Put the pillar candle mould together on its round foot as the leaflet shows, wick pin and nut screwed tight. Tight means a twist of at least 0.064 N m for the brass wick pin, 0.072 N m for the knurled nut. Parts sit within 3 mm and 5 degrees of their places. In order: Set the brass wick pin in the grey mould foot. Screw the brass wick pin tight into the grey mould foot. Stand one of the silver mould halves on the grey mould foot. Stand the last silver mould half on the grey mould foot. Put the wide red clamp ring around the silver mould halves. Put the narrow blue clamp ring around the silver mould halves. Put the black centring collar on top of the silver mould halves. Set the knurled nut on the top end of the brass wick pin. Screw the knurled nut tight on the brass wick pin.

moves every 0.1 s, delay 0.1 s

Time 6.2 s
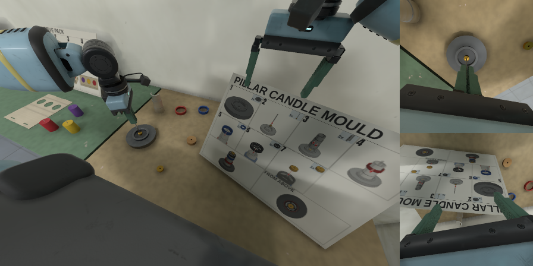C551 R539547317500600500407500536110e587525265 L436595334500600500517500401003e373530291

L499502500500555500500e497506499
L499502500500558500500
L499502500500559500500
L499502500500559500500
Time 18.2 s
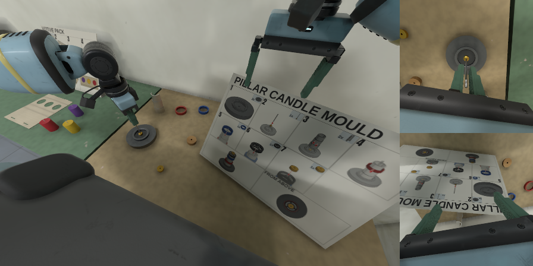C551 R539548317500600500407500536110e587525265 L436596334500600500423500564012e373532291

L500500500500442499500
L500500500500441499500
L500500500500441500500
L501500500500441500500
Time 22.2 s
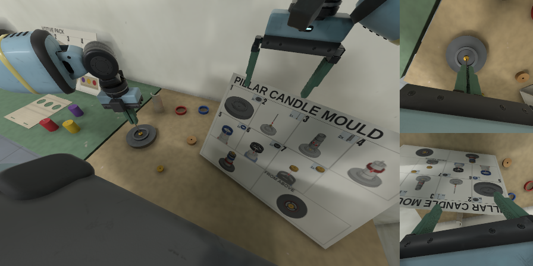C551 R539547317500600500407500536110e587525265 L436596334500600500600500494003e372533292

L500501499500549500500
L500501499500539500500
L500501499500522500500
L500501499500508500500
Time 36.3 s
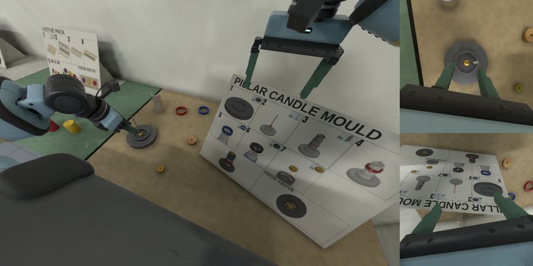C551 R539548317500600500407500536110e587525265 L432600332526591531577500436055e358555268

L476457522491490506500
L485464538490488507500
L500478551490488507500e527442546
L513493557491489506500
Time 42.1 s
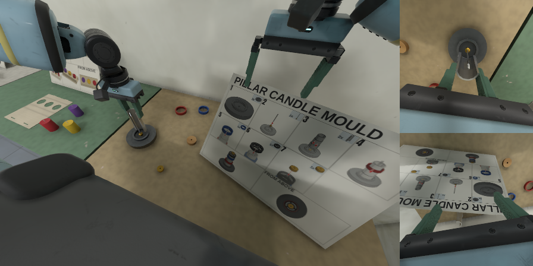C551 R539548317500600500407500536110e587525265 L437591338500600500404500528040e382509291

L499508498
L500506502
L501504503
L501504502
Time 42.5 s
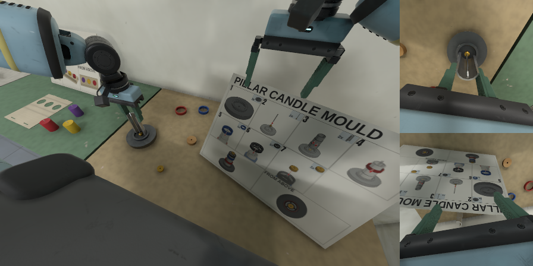C551 R539548317500600500407500536110e587525265 L436594337500600500404500527040e382510291

L501504502
hold
L500502500
hold
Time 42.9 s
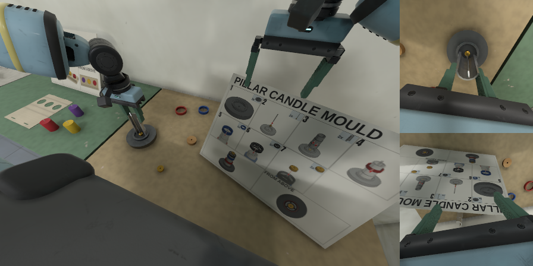C551 R539548317500600500407500536110e587525265 L437595338500600500404500527040e383510292

hold
L500501500
L500500500500500500515
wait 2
L500500500
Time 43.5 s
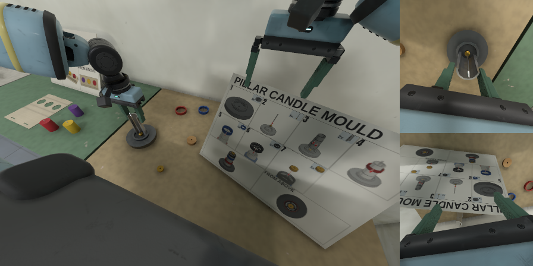C551 R539548317500600500407500536110e587525265 L437595338500600500404500527055e382510292

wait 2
R500498500 L500498500
R500493500e499494499 L500493500e499494499
R500486499e498487498 L500486500e499488498
R499479499501500500500e497481498 L500480501501500499500e499483497
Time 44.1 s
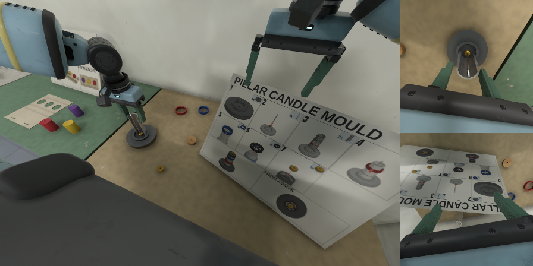C551 R540547317500600500407500536110e587525265 L437595338500600500404500527055e382510292

R500475499e496478497 L500475500e499480496
R500475500e496477497 L500476500e500479497
R500479500e497479497 L500479500e502479499
R500478500501500499500e497477496 L500478501e502478498
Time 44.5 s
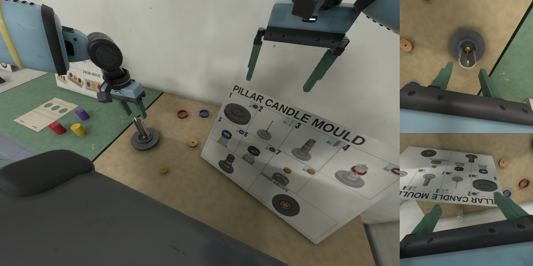C551 R540545319500600501407500536110e586524267 L438593340501600501404500527055e383510293

R500479500e497478496 L500478501e501478498
R500479499e496477495 L500479499501500500500e502477498
R500478499e496475494 L500478500e502476497
R500480499e496477494 L500480500e503477498
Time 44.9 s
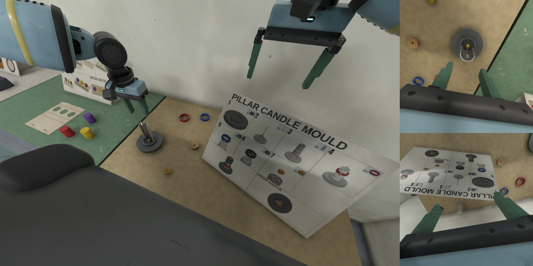C551 R542545322501600502407501536110e586524268 L439593344501600502404500527055e385510295

R500480500e495477494 L500480500e503477498
R500480500e494476493 L500480500e503477498
R499478500e493474492 L500478500e504476497
R500482500e493478492 L500482500e504478497
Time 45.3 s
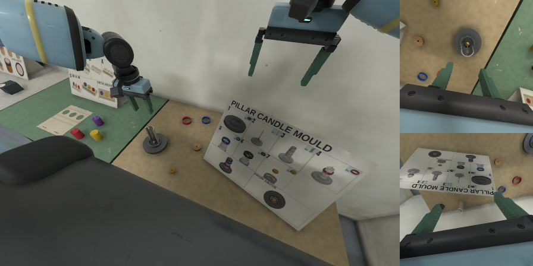C551 R544547328501600502407500536110e586524271 L441595350501600502404500527055e389511300

R500485500e492480492 L500484499e504480497
R501485501e490479491 L501484500e505481497
R501488501e488481490 L500488500499500500500e507482498
R501496502499500500500e487487491 Le508488500
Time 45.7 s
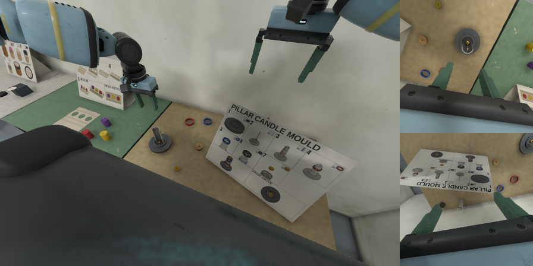C551 R547549335501600502407500536110e585524275 L444597357501600502404500527055e394511306

R501504503498500501500e492496496 L500503500499500501500
R501507502 L500505500
L500501500499500500500
hold
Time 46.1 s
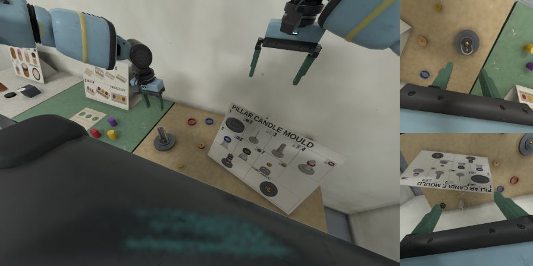C551 R549555342500600499407500536110e584527279 L446603363499600499404499527055e399514313

hold
B500500501
B500500506
B500500515
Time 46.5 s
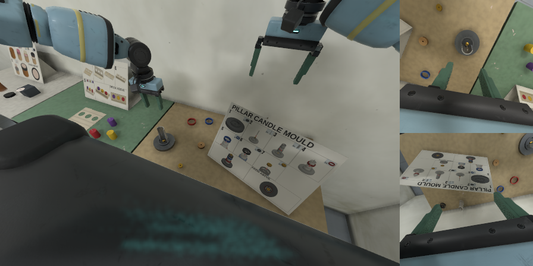C551 R549554342500600500407500536110e584526279 L446601363500600500404500527055e398513312

B499500527
B499501537
B499501546
B499501555
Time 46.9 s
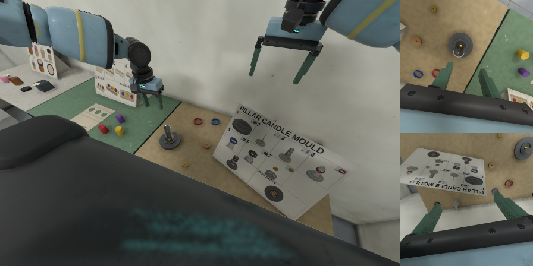C551 R549554341500600500407500536110e584526278 L446601363500600500404500527055e398513312

B498501562
B498501568
B498500573
B498500577
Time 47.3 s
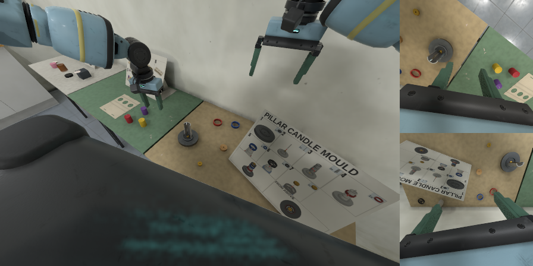C551 R549554341500600500407500536110e584526278 L446601363500600500404500527055e398513312

B498501579
B498501580
B498501579
L500500500 B498501576
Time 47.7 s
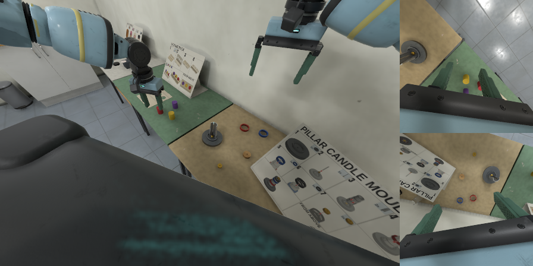C551 R549554341500600500407500536110e584526278 L446601363500600500404500527055e398513312

B498501573
B499501568
B499501561
B499501553
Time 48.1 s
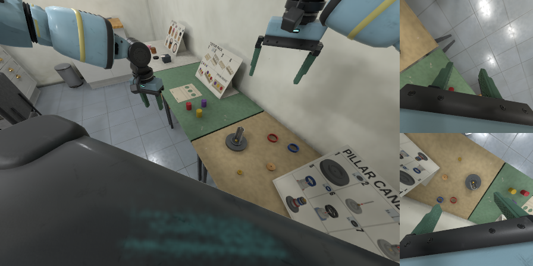C551 R549554341500600500407501536110e584526278 L446601363500600500404500527055e398513312

B499500545
B499500536
B499500526
B499500515
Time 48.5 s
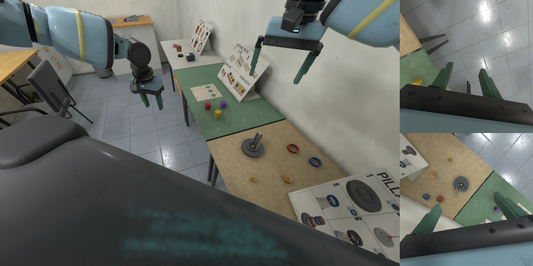C551 R549554341500600500407501536110e584526278 L446601363500600500404500527055e398513312

hold
hold
R508504499499507500460e506498497 B500500500
R517508498499516501460e514496493
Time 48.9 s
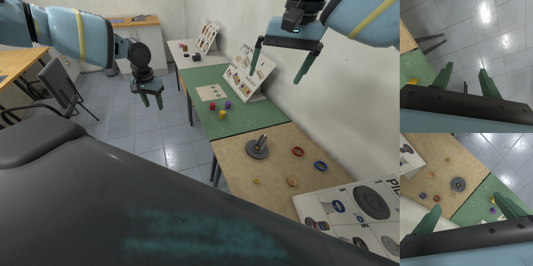C551 R549554341500600500407500536110e584526278 L446601363500600500404500527055e398513312

R531513496498527502460e523496488
R541516494497537502463e529501486
R548521492497544503500e536509483
R550523489498548504500
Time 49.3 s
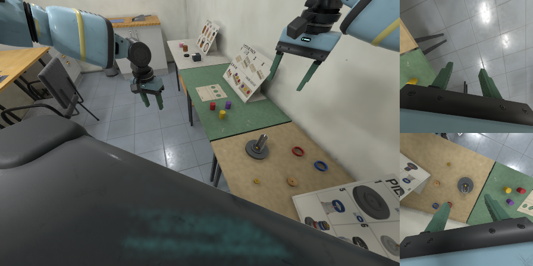C551 R561559340498600497427500568066e593525274 L447601363500600500404500527055e399513312

R550520484499549504500
R549522479499549505500
R547521475499550505500
R546520472500550505500
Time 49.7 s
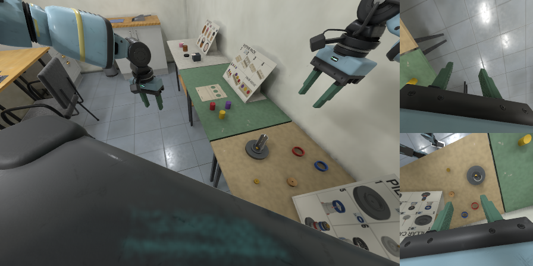C551 R583569334490599499491500600057e612531263 L446601363500600500404500527055e398513312

R546520472502549505500
R547521471502549504500
R547520471502550504500
R547520471503550503500
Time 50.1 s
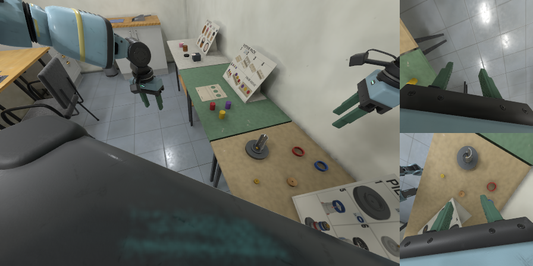C551 R603578322486598511561500579057e629538243 L446601363500600500404500527055e398513312

R548520471504549502500
R549519471504549501500
R550520471504550501500
R550520470505550500500
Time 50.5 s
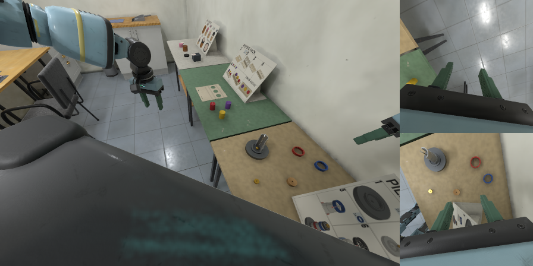C551 R625586310496597524599500516057e638543221 L446601363500600500404500527055e398513312

R550520469505549498500
R550520468504549497500
R550520468503550497500e500503479
R550520467503550497500
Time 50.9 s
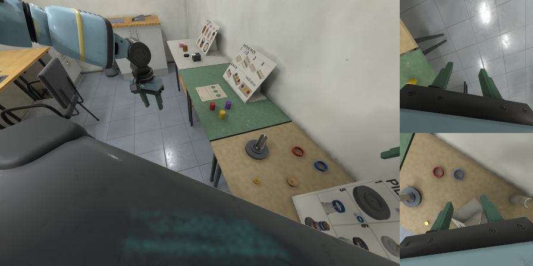C551 R647595297517595526584500445057e640547206 L446601363500600500404500527055e398513312

R547521465502549496500
R542526462501549496500
R536527461501550495500 L500500500
R531530459500550495500
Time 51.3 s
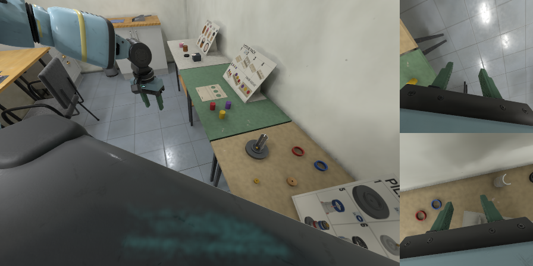C551 R667605283536593509524500403057e640550201 L447602363500600500404500527055e399513312

R524534458498550495500
R520536457498549495500e501507511
R516535459497546496500
R512531464497540496500
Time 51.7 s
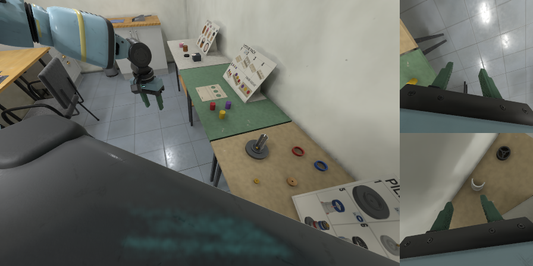C551 R679620265538590479451500413057e640553203 L447601363500600500404500527055e398513312

R508523473498530497500
R505515483499519499500
R502507492499509500500
R500502498500503500500
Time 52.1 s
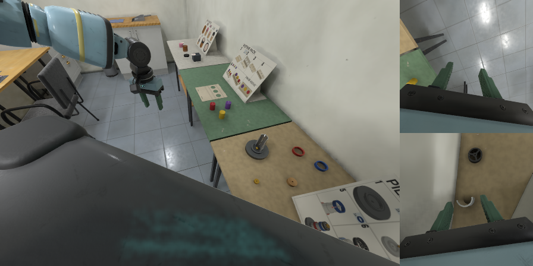C551 R683630252527588460417500444057e640556207 L446601362500600500404500527055e398513312

hold
hold
R502505503500497500500
R504510505500495500500
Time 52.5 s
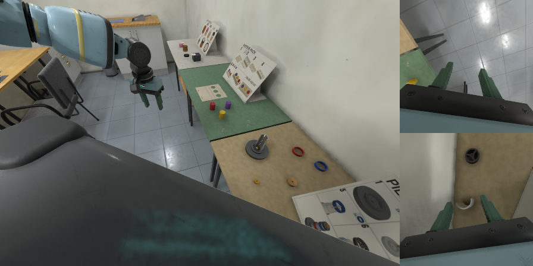C551 R683630252525588460415500447057e640557207 L446601362500600500404500527055e398513312

R503515505499495499500
R502517503500496499500
R501519501500498500500
R501518500
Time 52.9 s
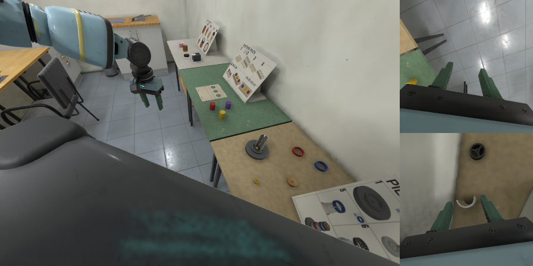C551 R685636254529588461419500441057e639559210 L446601362500600500404500527055e398513312

R500515501
R500511500500500500475
R499506500
R500503500
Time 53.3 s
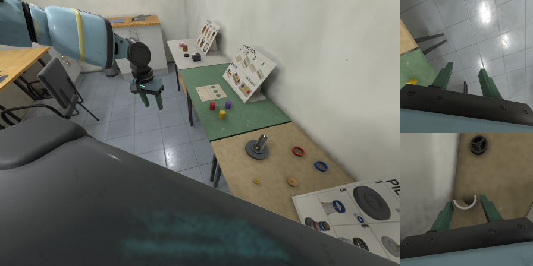C551 R685643254529587461419500441057e639562212 L446601362500600500404500527055e398513312

hold
hold
hold
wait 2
R500491502
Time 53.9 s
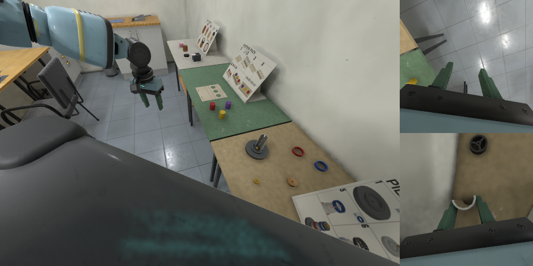C551 R685644254529587461419500441040e639562213 L446601362500600500404500527055e398513312

R498481506501499500500
R493473522501495500500
R487472539500491500500
R484472550499488500500e497491529
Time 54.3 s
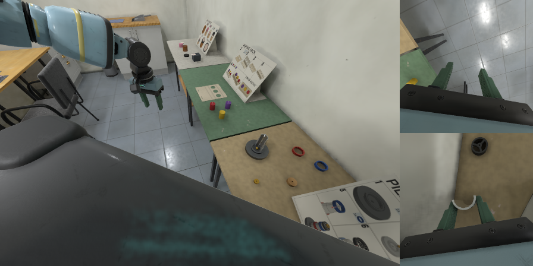C551 R683637258530588463421500438040e639560212 L446601362500600500404500527055e398513312

R483472554499487500500e495490533
R483471554500488500500
R481473554500488500500
R477474553500487500500
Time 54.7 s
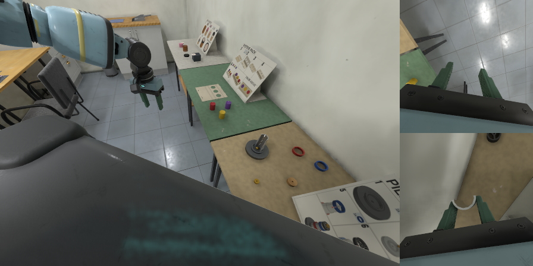C551 R676624280536588468434500425040e637556225 L446601363500600500404500527055e398513312

R472476552500485500500
R466481548501485500500
R459486543500485500500
R451492536500484500500
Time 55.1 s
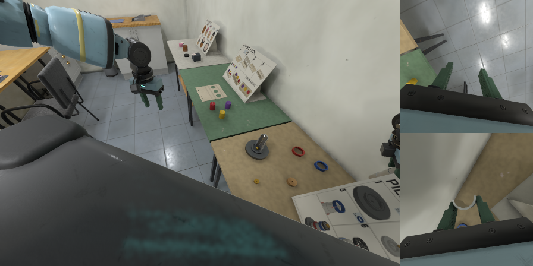C551 R663614302542588477451500413040e632553239 L446601363500600500404500527055e398513312

R446497530500484500500e491495517
R442504522500486500500
R440508516500487500500
R440512511500487501500
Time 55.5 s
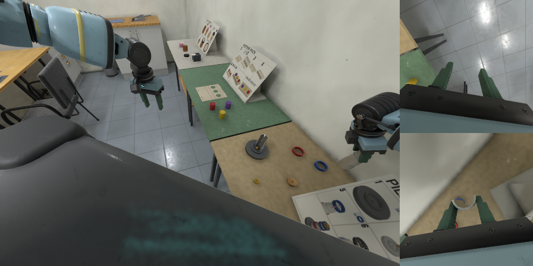C551 R640613315547587487473500404040e628552247 L446601363500600500404500527055e398513312

R440513509500487501500
R439514507500487501500
R439514508500487500500e484505521
R440513510500488500500
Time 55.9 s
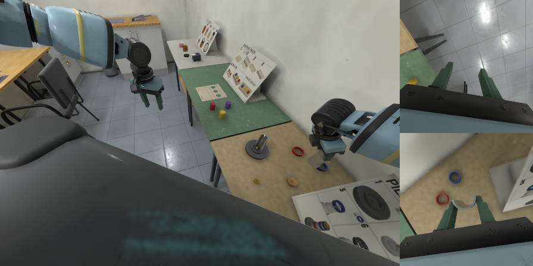C551 R614618319548588497492500400040e623555254 L446601363500600500404500527055e398513312

R440512512500488500500
R440512516500487501500
R442512521500486501500
R445511527500487500500
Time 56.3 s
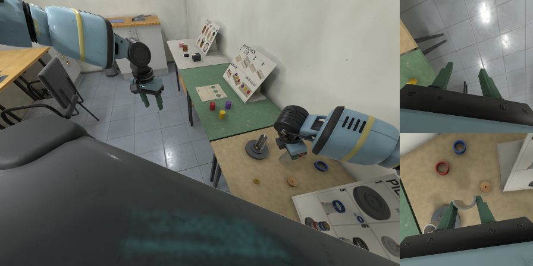C551 R587624323548588506512500401040e612558265 L446601363500600500404500527055e398513312

R447511532500487500500e456506529
R451511535500487500500e455505526
R460510534501489500500
R487512528501492500500
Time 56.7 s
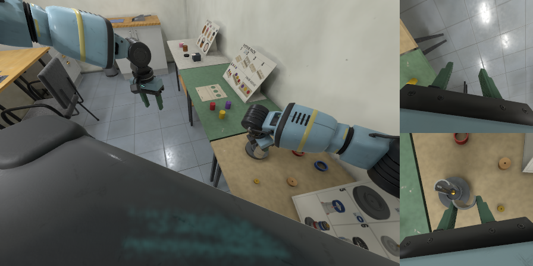C551 R564629336546588514531499405040e593561277 L446601363500600500404500527055e398513312

R515511523
R527509516
R524506510500499500500
R513503505
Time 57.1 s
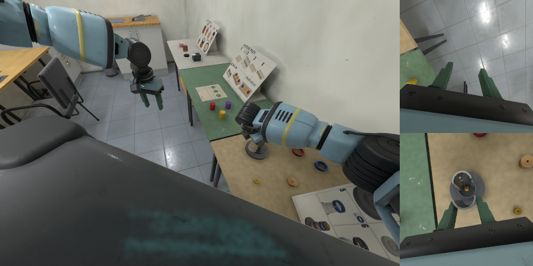C551 R565634346545588518537500407040e587564279 L446601363500600500404500527055e398513312

hold
hold
hold
R505502500500498500500
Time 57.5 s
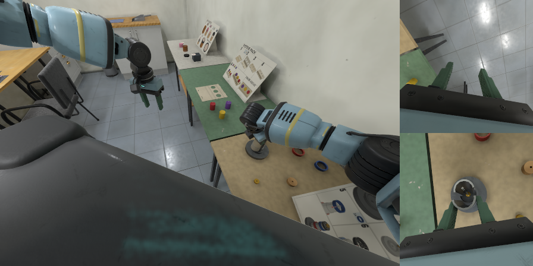C551 R568634348544588518538500408040e589565279 L446601363500600500404500527055e398513312

R508504501500496500500
R508505502500496500500
R507504502500496500500
R506504502
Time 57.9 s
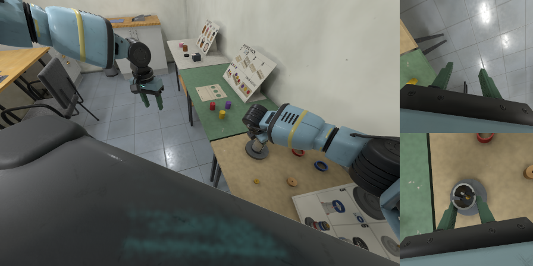C551 R570636348544588520542500409040e590565278 L446601363500600500404500527055e398513312

R504504501
R501505501
R501506500
R500507500
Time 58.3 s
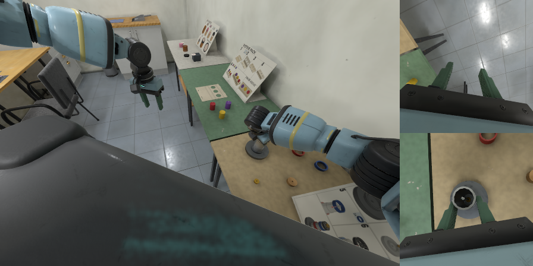C551 R572638349543588521544500410040e591566277 L446601363500600500404500527055e398513312

R500505500
hold
hold
hold
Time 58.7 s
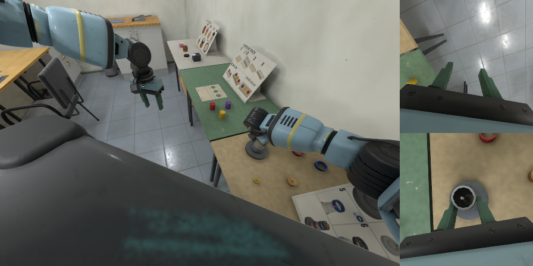C551 R572639349544587521544500410040e590567278 L446601363500600500404500527055e398513312

hold
R500498500
R500492500
R498486499500501501500
R494485498500503500500
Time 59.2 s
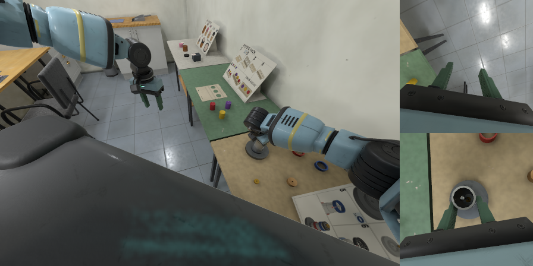C551 R572638349543588521544500410040e591566277 L446601362500600500404500527055e398513312

R490492497500504500500
R489498497500505500500
R493501498
hold
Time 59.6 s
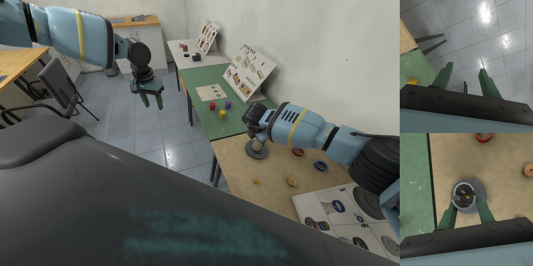C551 R569634348544588519539500408040e590564278 L446601363500600500404500527055e398513312

hold
hold
R504502501500499500500
R507504502500498500500
R508504503500497500500
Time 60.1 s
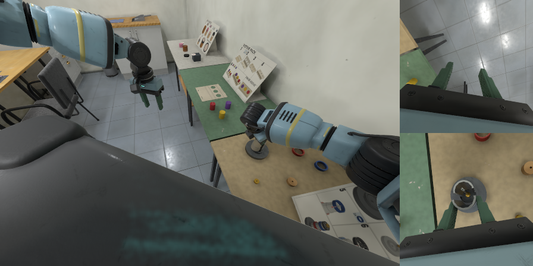C551 R569634348544588519539500408040e589565278 L446601363500600500404500527055e398513312

R507504502
R506504502500499500500
R504504501
R501504501
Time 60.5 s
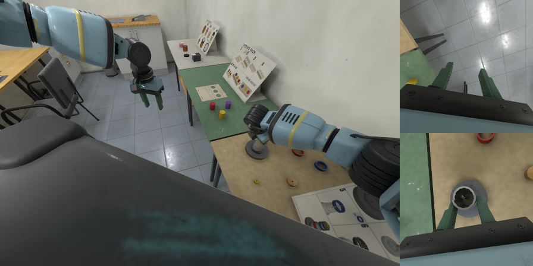C551 R572636349543588520541500409040e590566278 L446601363500600500404500527055e398513312

R500505500
R500506500
R500506500
hold
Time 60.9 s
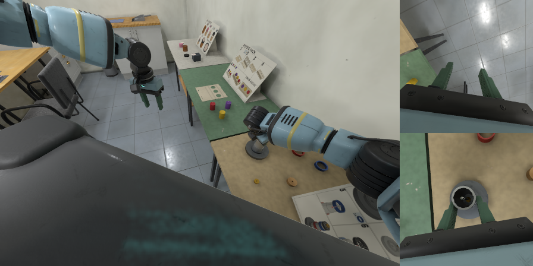C551 R572639349544588520541500409040e590567278 L446601363500600500404500527055e398513312

hold
hold
R500501500
R500501500500500501515
hold
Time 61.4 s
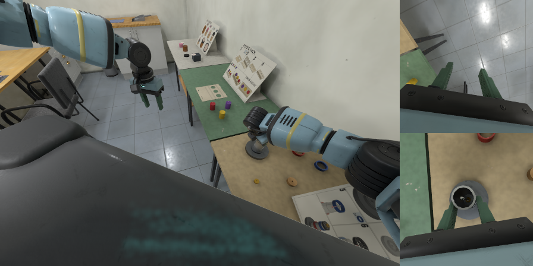C551 R572639349544588520541500409040e590567278 L446601363500600500404500527055e398513312

hold
hold
hold
hold
R495490498
